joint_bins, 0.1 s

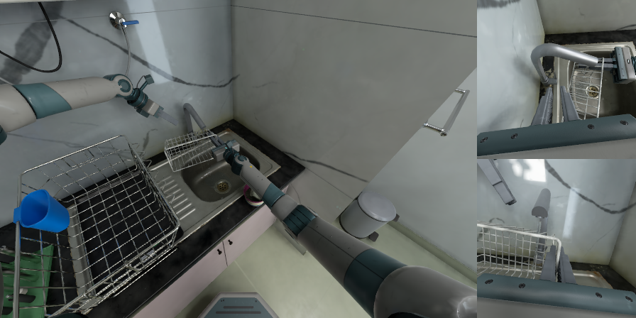R joints 39 -2 -43 59 -51 -2 75, 847 143 971, 81 58 0, 58 -81 0, 5. L joints 97 45 -109 74 111 -45 -21, 821 304 1075, 43 -38 -81, -66 -75 0, 18. Torso joints 805. Base. Head 0 46. Camera 138 2 1531, 69 0 -72, 0 -100 0

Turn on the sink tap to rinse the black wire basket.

128 126 130 126 127 129 127 0 128 128 128 128 128 128 128 37 128 128 128 128 128 128
